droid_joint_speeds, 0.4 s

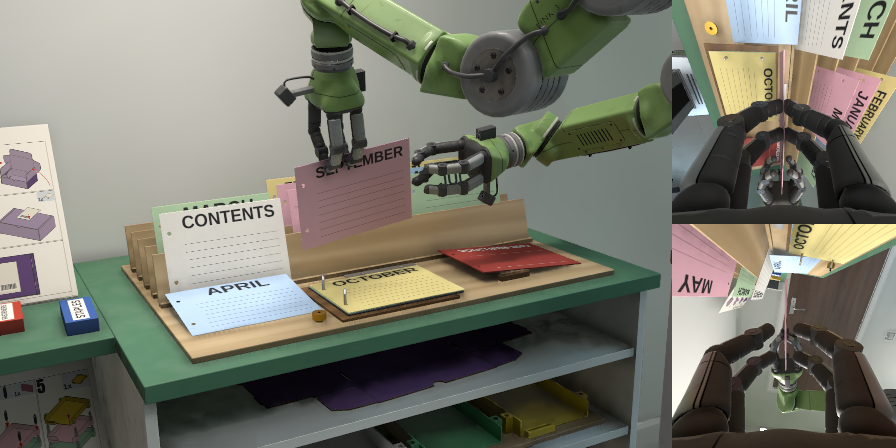R joints -10 -10 46 37 -123 94 -54, 457 119 996, -1 99 -14, -98 -3 -19, 19, tips 19 -17 146, 18 18 147, -18 18 146, -18 -17 147. L joints 21 -35 73 77 143 133 -65, 443 283 1037, 23 -13 -97, 97 3 22, 0, tips 19 4 145, 18 -6 145, -18 -5 145, -18 5 145. Torso joints 846. Base. Camera -650 799 1257, 88 -41 -25, -43 -90 -3

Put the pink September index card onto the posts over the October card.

[-0.23, 0.12, -0.07, -0.09, 0.19, -0.28, 0.08, 0.98, 0.000, 0.016, 0.000, 0.000, -0.018, 0.000, 0.000, -0.016, 0.000, 0.000, 0.015, 0.000, 0.00, 0.00, 0.00, 0.00, 0.00, 0.00, 0.00, 1.00, 0.000, 0.000, 0.000, 0.000, 0.000, 0.000, 0.000, 0.000, 0.000, 0.000, 0.000, 0.000, -0.001, 0.000, 0.000, 0.000]
